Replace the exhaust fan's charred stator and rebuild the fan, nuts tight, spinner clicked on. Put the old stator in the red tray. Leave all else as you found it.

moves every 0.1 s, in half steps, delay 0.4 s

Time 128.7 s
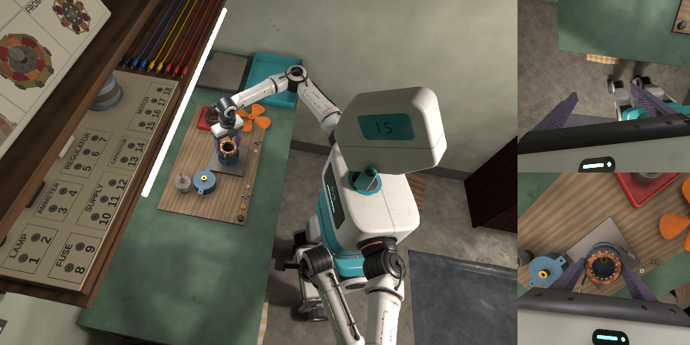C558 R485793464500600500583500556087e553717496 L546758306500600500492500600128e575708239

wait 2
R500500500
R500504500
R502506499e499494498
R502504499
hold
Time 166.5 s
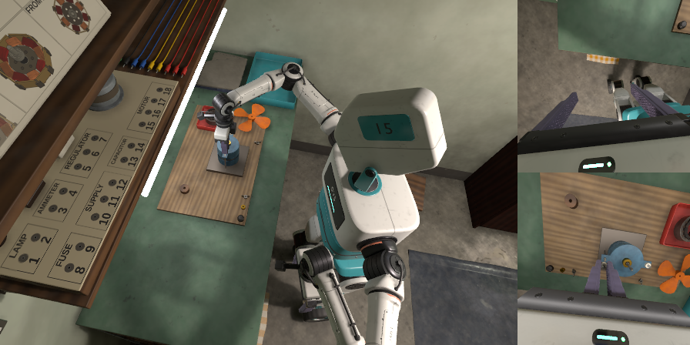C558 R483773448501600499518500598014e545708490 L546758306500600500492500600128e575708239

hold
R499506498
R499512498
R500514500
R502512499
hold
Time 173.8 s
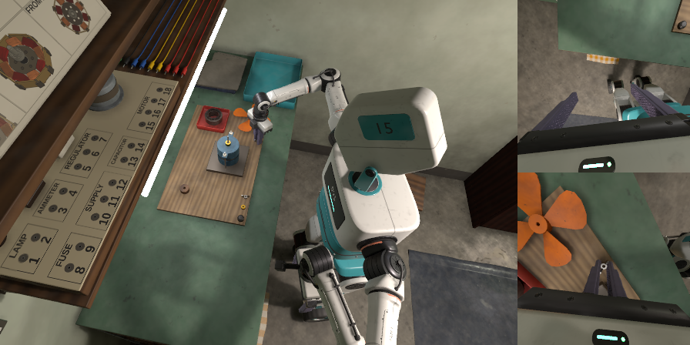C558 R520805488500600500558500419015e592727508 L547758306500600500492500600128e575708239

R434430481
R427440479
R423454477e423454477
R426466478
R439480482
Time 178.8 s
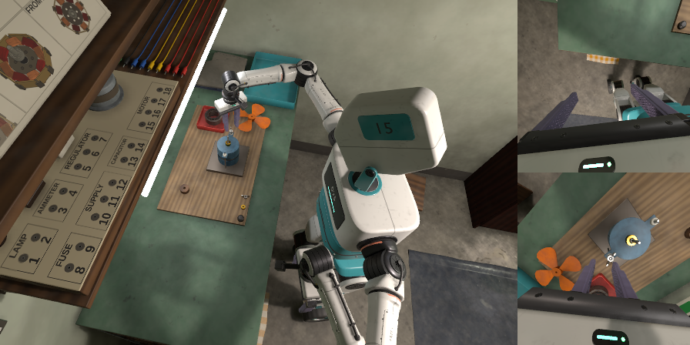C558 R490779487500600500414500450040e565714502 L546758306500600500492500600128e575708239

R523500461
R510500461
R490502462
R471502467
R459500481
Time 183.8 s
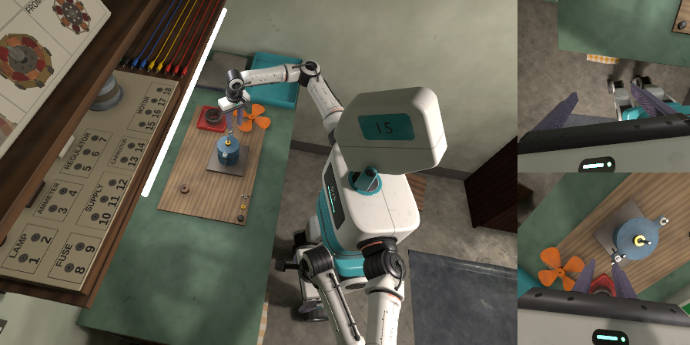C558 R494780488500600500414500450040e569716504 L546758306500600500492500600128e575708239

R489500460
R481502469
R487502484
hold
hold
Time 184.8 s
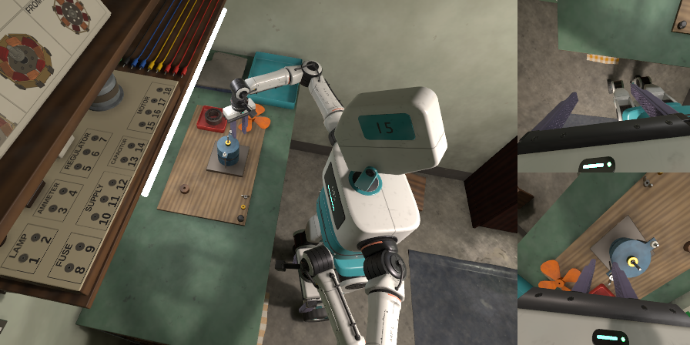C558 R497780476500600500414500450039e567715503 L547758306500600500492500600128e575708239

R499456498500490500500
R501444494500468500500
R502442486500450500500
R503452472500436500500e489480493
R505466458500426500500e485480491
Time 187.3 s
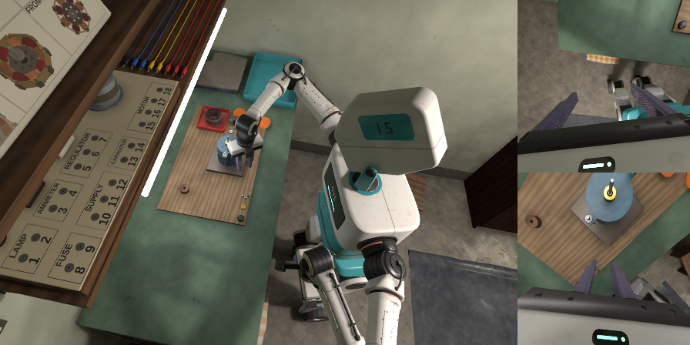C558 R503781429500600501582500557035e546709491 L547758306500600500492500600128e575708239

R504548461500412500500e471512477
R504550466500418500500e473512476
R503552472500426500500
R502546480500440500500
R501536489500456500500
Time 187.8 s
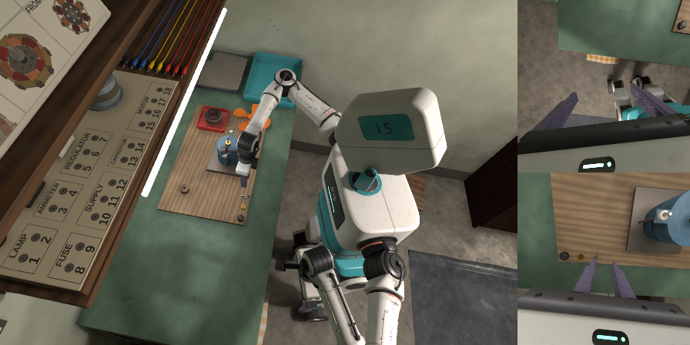C558 R505793418500600500511500599035e538713484 L546758306500600500492500600128e575708239

R502524496500474500500
R500510500498490501500
hold
hold
hold
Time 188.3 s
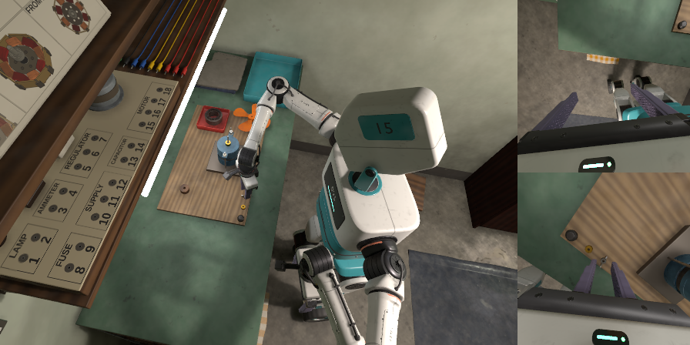C558 R505804414500600501461499592035e534718480 L546758306500600500492500600128e575708239

R502508499
R502520499
R500530500
R498532501
R500526500
R500518500
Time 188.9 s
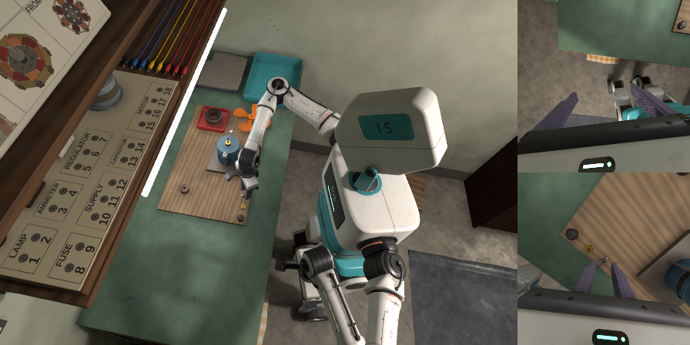C558 R506805414500600500461500592035e534719480 L547758306500600500492500600128e575708239

R500510500
R500504500
hold
hold
R500500500500500500464
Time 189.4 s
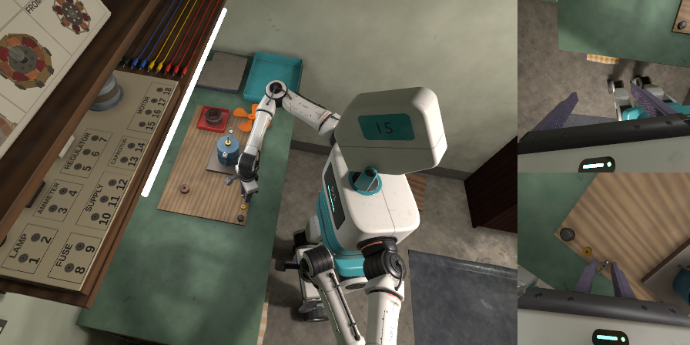C558 R506812414500600500461500592035e533722480 L546758306500600500492500600128e575708239

hold
hold
hold
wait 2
R500498500
R500488500
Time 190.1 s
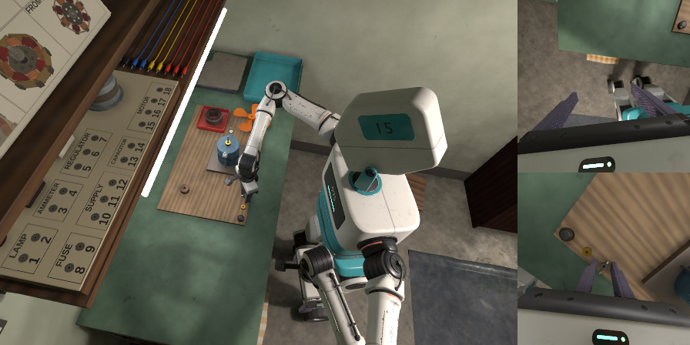C558 R506812414500600500461500592015e533722480 L547758306500600500492500600128e575708239

R500472500
R497452503500504500500
R495434509502508499500e510466510
R486420521502512499500e517460515
R479412535500516500500e526466523
R468416549499520498500e529470523
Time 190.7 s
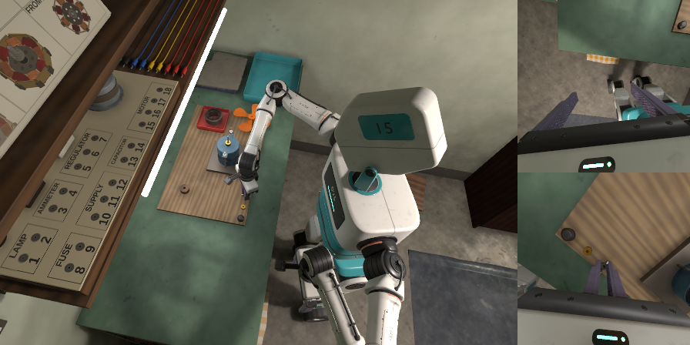C558 R506808414500600500461500592015e534719481 L546758306500600500492500600128e575708239

R459426561500520497500
R454436570502520499500
R450446576501520502500
R450460578501518502500
R452470577501516502500
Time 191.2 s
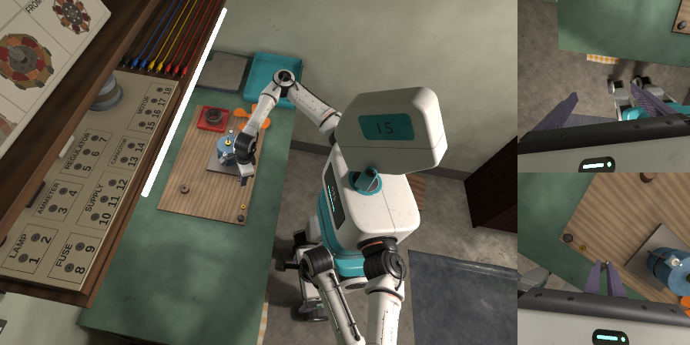C558 R499786423500600500475500597015e541710486 L547758306500600500492500600128e575708239

R459484564503512500500
R469496548503508500500
R483506527
R492512512500502500500
hold
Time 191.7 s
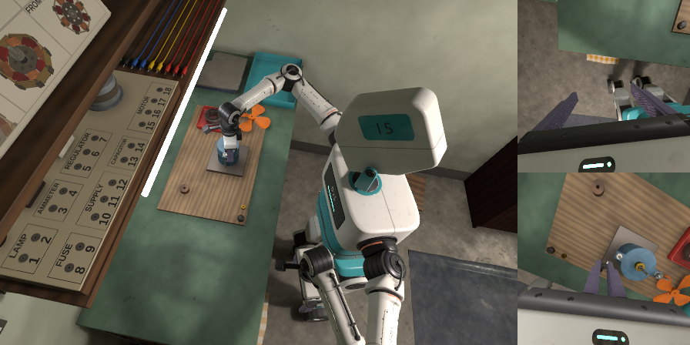C558 R486774443500600499492501600015e545709490 L546758306500600500492500600128e575708239

R500504500
hold
hold
hold
R500506500
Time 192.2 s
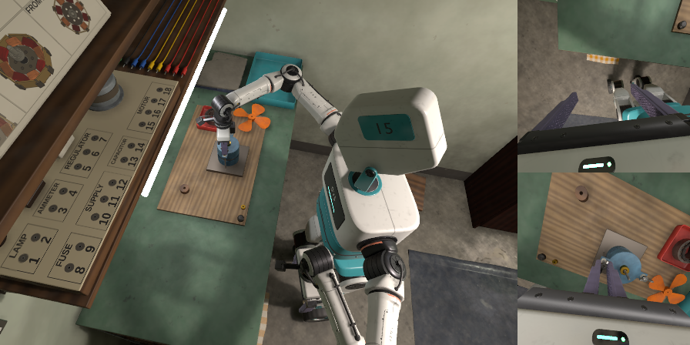C558 R482775449501600500495500600015e545710490 L546758306500600500492500600128e575708239

R500512500
R500514500
R500510500
R500506500
hold
hold
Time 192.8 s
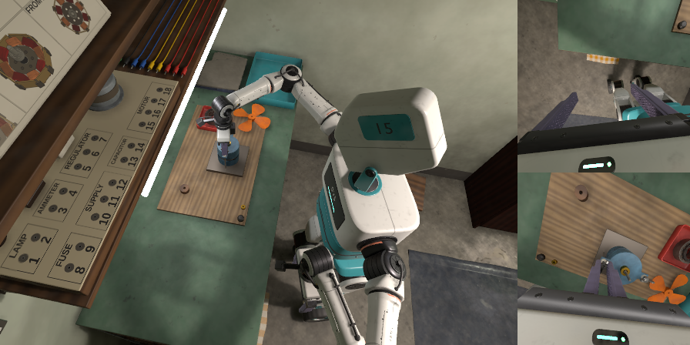C558 R482777449501600500495500600015e545711490 L546758306500600500492500600128e575708239

hold
R500506500
R500510500501508502500e500496500
R500508500501546502500e504492502
R500502500498586501500
R500502500500604500500
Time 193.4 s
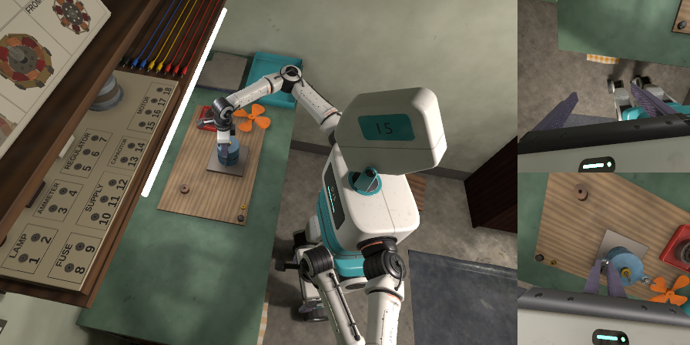C558 R482778449500600500495500600015e545711490 L546758306500600500492500600128e575708239

R500502500500608500500
R500502500498610501500
R500502500498610501500e503490500
R500502500500608500500
R500502500500600500500
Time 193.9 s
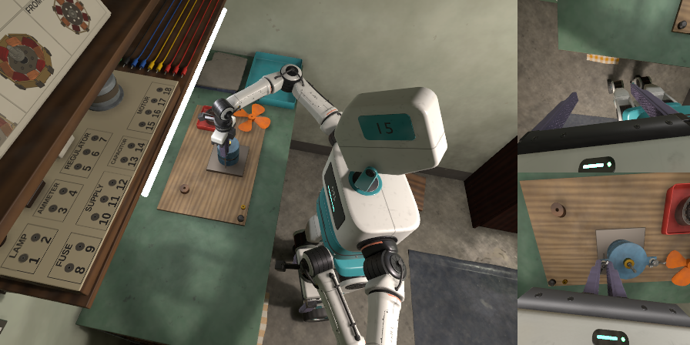C558 R482779449500600500556500583015e545711490 L547758306500600500492500600128e575708239

R500502500498562501500
R500502500500522500500
hold
hold
R500502500500500500525
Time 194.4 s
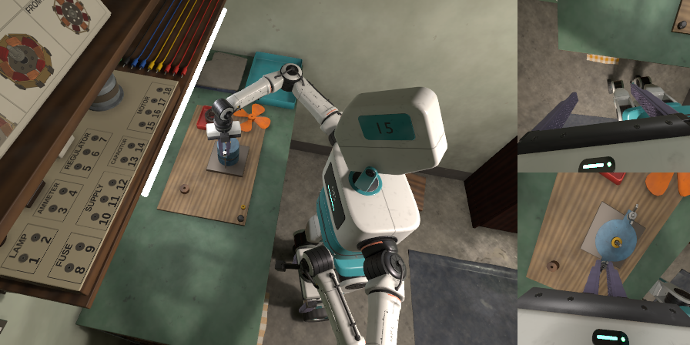C558 R482780449500600500600500501015e545709490 L547758306500600500492500600128e575708239

hold
hold
hold
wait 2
R497500497500498500500
R492498481500494500500
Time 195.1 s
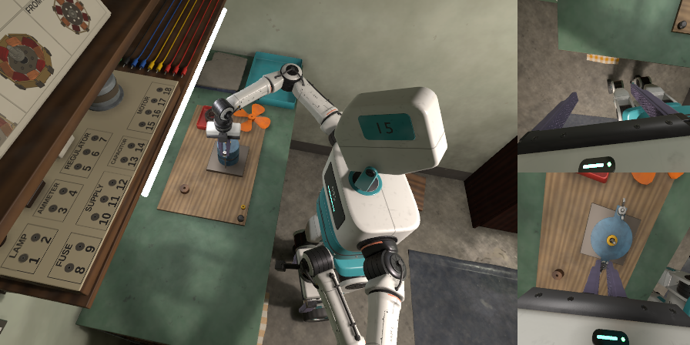C558 R482780449500600500600500496032e545709490 L547758306500600500492500600128e575708239

R484494464500488500500
R472496466500486500500
R463500479500486500500
R459500497498486501500
R463498514498486501500
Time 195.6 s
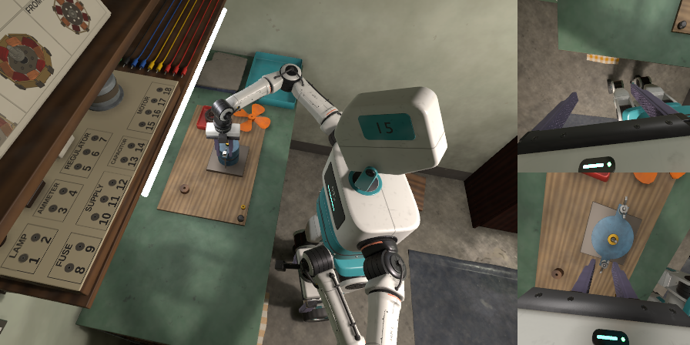C558 R481779446500600500600500500040e542709487 L547758306500600500492500600128e575708239

R474500526501486502500
R489502534501486502500
R498502542501486502500
R505500545500486500500
R522500531500486500500
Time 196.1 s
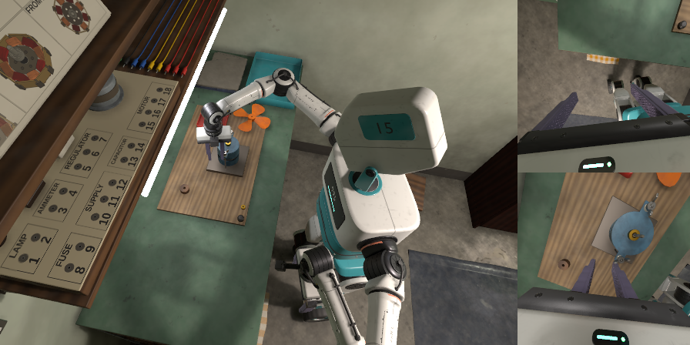C558 R472779444500600500599500513040e537709482 L547758306500600500492500600128e575708239

R538500516500486500500
R543500496500486500500
R539502479502486499500e518494513
R529500466502486499500
R519500459500486497500
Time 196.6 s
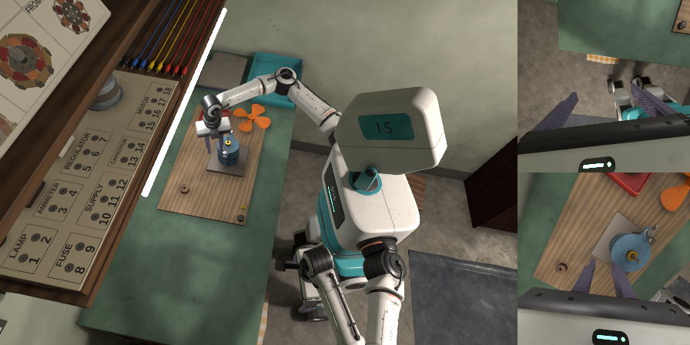C558 R474779453499600500596501526039e542710488 L546758306500600500492500600128e575708239

R507500454499486498500
R495500455500488500500
R478500463500488500500
R464500478500486500500
R460500498498486501500
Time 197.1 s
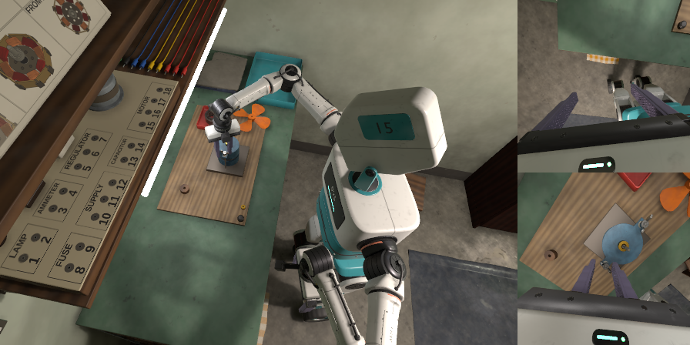C558 R482779446500600500592500539040e543709488 L547758306500600500492500600128e575708239

R464500519498486501500
R471500531500486500500
R478500533501486502500
R493502536501486502500
R512500537500486500500
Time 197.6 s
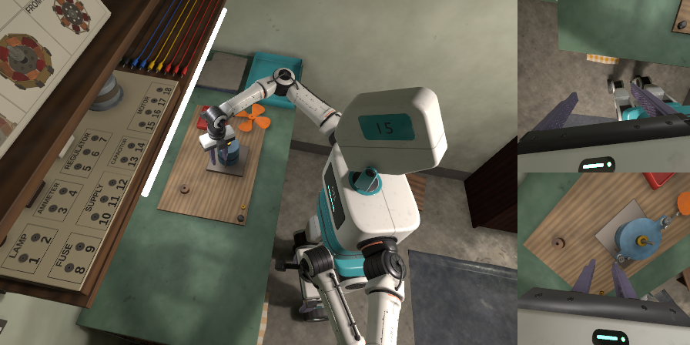C558 R475779440500600500586500551040e537709482 L546758306500600500492500600128e575708239

R529500533500486500500
R539500520501486502500
R543502499500486500500e525494521
R538500477500486500500
R535500467502486499500
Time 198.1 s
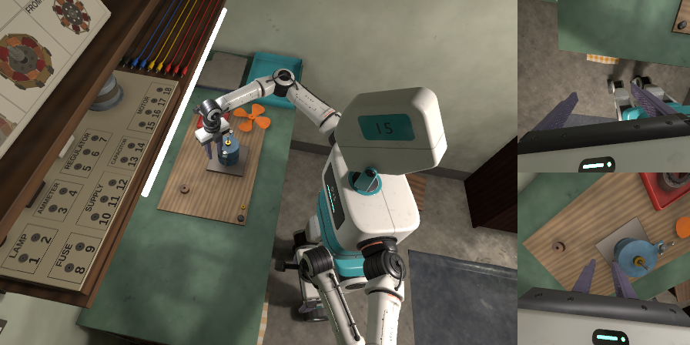C558 R473779449500600500579500562039e540711486 L546758306500600500492500600128e575708239

R528500462500486497500
R510500458499486498500
R492500458499486498500
R474500467499486498500
R463500479498486501500
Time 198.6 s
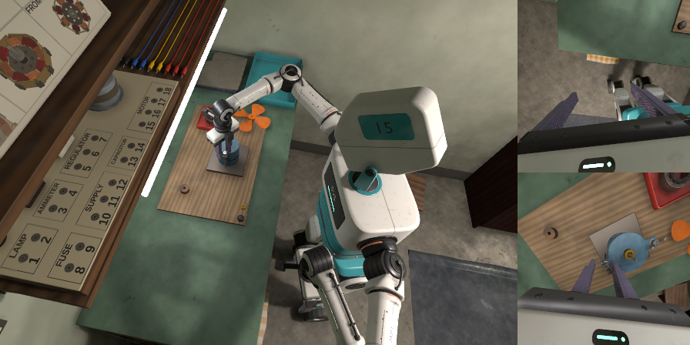C558 R483780446499600501569500572040e544710489 L547758306500600500492500600128e575708239

R462500497498486501500
R467500516500486500500
R467500526501488502500
R472500532501486502500
R494502538500486500500
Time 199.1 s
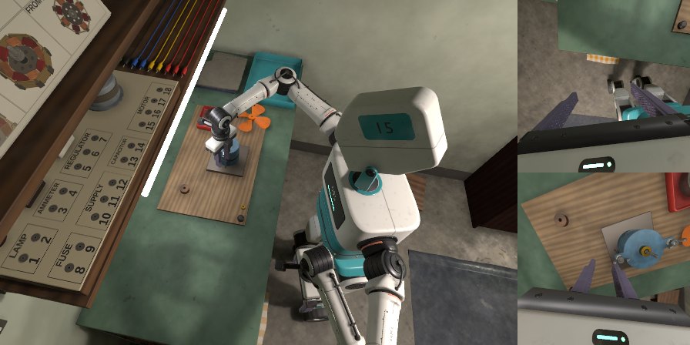C558 R479780438500600500559500581040e538710483 L547758306500600500492500600128e575708239

R515500542501486502500
R532502531501486502500
R542502515500486500500
R544500498500486500500
R543500486500486500500
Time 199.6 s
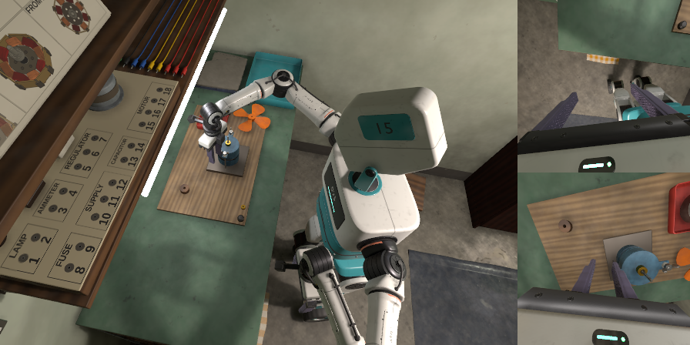C558 R474780445500600500548500588039e539711485 L546758306500600500492500600128e575708239

R538500474500486497500
R528500465500488497500e502490499
R509500457500488500500
R491500456500486500500
R473500470499486498500
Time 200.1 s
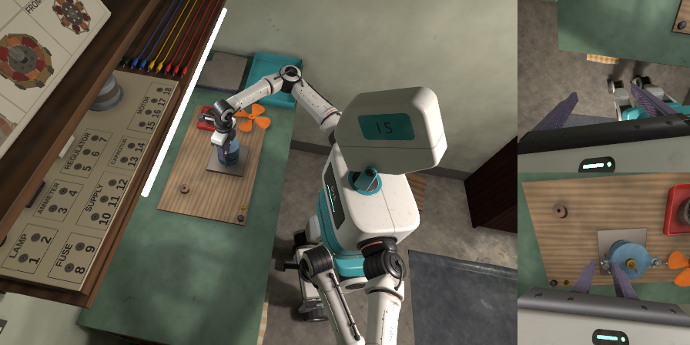C558 R484780446499600500536500593040e545712491 L547758306500600500492500600128e575708239

R462500487499486498500
R459500500498486501500
R461500506500486503500
R469500522501486502500
R482500535500486500500
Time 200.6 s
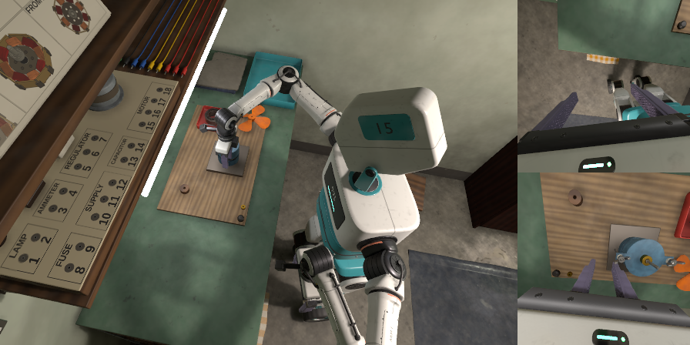C558 R483780437500600500524499597040e540710485 L547758306500600500492500600128e575708239

R498500542500486500500
R515500542500486500500
R529502530501486502500
R540502514501486502500
R529502507
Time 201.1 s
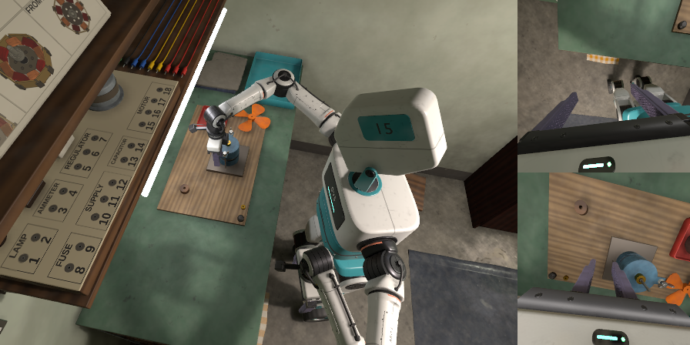C558 R476780442500600500510500599039e539711485 L547758306500600500492500600128e575708239

R512502508
R501500507
hold
hold
hold
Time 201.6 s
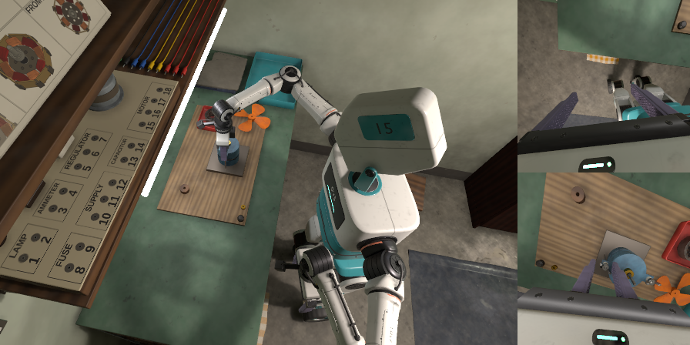C558 R482780448499600500500500600040e545712490 L547758306500600500492500600128e575708239

R500500500500500500460
hold
hold
hold
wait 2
R499500498500500500500
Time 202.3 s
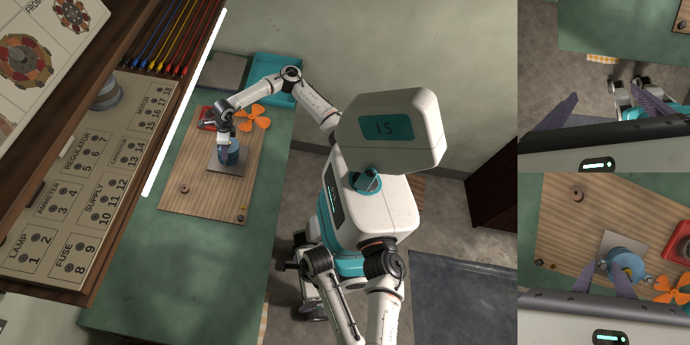C558 R482780449499600500500500600038e545712491 L547758306500600500492500600128e575708239

hold
R499500498500518500500
R499500498500552500500e499494498
R500500500500574500500
R500500500500582500500
R500500500500582500500
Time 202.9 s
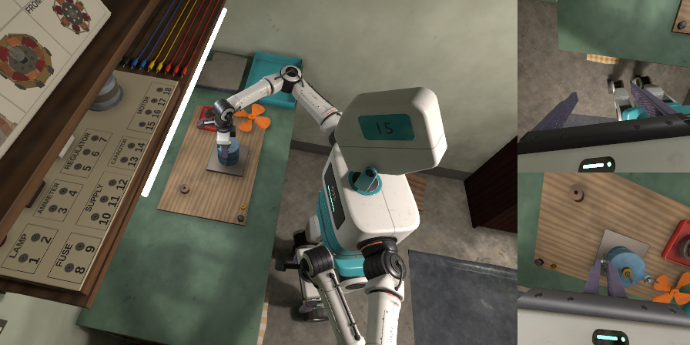C558 R483780449500600500506500600015e545712490 L547758306500600500492500600128e575708239

R500500500500582500500e503492500
R500500500500564500500
R500500500500530500500
hold
hold
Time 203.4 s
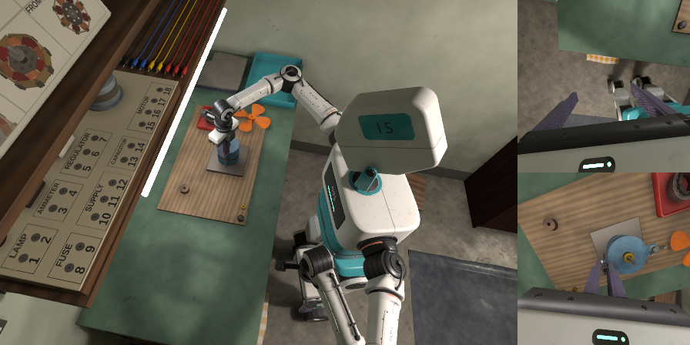C558 R482780449500600500572500569015e545711490 L547758306500600500492500600128e575708239

R500500500500540500500
R500500500500582500500
R500500500498596501500
R500500500498596501500
R500500500500596500500e503492500
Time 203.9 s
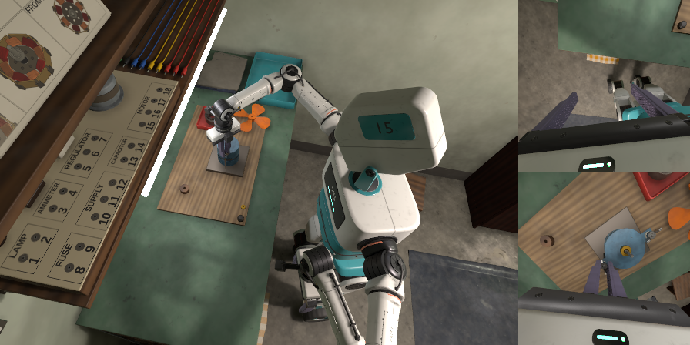C558 R482780449500600500587500549015e545710490 L546758306500600500492500600128e575708239

R500500500500590500500
R500500500500558500500
R500500500500522500500
hold
hold
